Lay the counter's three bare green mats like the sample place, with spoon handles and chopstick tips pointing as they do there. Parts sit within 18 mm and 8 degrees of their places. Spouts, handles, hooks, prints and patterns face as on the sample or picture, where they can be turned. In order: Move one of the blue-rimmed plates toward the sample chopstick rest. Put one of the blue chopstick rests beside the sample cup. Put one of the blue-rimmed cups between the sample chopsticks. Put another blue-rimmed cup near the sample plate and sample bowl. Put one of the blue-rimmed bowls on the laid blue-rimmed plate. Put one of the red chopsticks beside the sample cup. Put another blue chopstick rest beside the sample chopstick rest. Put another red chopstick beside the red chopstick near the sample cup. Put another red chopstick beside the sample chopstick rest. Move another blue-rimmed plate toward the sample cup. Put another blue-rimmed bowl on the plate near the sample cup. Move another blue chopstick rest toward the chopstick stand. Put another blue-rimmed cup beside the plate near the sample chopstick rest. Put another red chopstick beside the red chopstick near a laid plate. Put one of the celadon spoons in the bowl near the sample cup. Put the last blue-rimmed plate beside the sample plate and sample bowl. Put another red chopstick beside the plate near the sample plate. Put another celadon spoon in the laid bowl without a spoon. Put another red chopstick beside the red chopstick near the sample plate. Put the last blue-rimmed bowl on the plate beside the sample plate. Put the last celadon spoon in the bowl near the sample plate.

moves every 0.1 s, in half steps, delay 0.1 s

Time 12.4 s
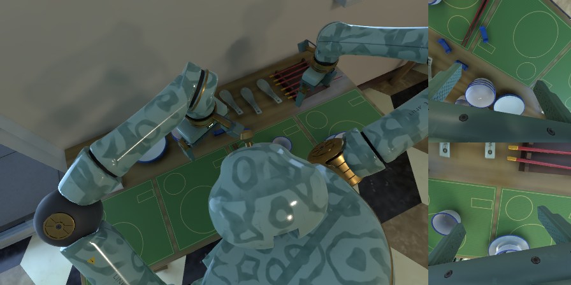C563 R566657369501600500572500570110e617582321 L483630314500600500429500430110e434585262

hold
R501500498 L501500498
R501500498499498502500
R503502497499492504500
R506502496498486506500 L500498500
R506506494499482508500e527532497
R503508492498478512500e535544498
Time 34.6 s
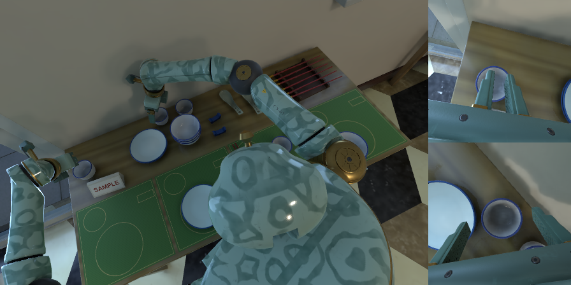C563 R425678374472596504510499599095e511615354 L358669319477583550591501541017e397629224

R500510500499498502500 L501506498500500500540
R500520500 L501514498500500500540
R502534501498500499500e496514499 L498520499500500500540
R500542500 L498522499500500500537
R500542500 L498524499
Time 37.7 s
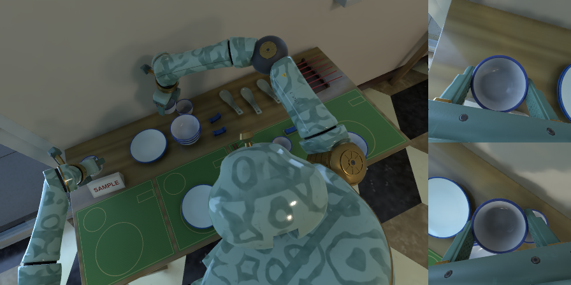C563 R440668374472595511537500593072e527601360 L372679319476583551591501542072e396632220

R578478496499540497500 L590476498499498497500
R576488495500540500500e559478508 L590482498499498497500
R578498496500538500500e559492513 L592492497500498500500
R575504497498538499500e559502515 L594500498500498500500
R576508495499540497500e555502511 L594504498
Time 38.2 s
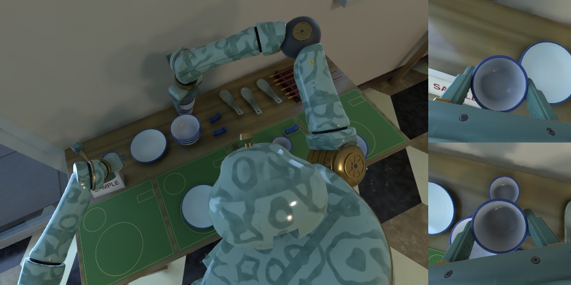C563 R460662374478595520567500574072e544594363 L395673320475583550590501544072e396628221

R576514495501540498500e553510513 L592506497500498500500
R576520495501540498500e551512512 L592506499500498500500
R578526496500540500500e551518512 L594506500501498498500
R578526496500540500500e550528514 L594506498501498498500
R576526495500540500500e551528512 L592506497498498499500
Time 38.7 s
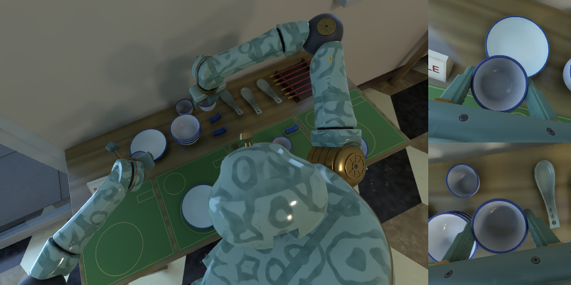C563 R479666373486595526589500547072e558596366 L419675320474583550589501546072e398627230

R576524495498540499500e548528509 L592506499498498499500
R576524495499538497500e551522506 L592508499500498500500
R572524494501536498500e545524504 L584508496500498500500
R567524496501534498500e545528504 L573506497
R550518497500528500500e533522501 L554504498
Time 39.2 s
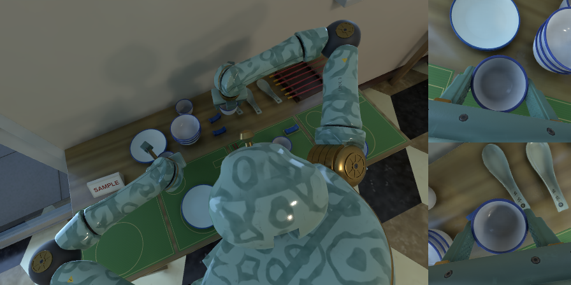C563 R499673372496596529599500514072e571603369 L443677320473583549588501548072e404625245

R532510499500518500500 L534500500e517488525
R514502497 L515500499501498498500e509488512
R505498498
L501500498500500500500
hold
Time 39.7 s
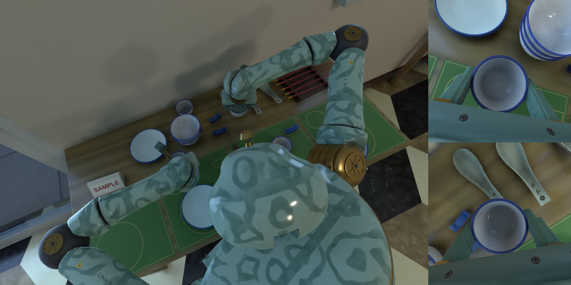C563 R507676372500595530600500500072e576606369 L451678320473583549587500549072e407623252

B500500499
B496497491
B490492476
B482486458
B476481444
